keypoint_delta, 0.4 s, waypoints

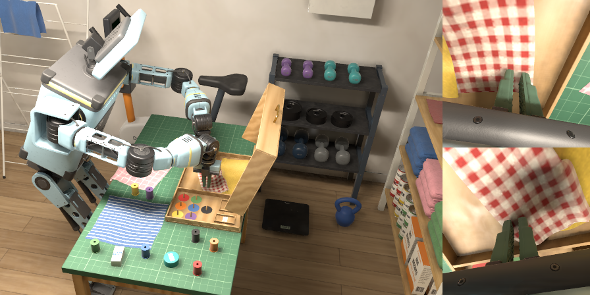R -8 1248 1508, 0 100 1, 98 0 -17, 9. L -32 1245 1672, 1 100 1, -99 0 17, 10. Base. Camera 1280, 3 57 82, 100 -4 0

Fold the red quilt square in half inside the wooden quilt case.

R500509499504501500495501502 L499511499506499500496499502 B500500500
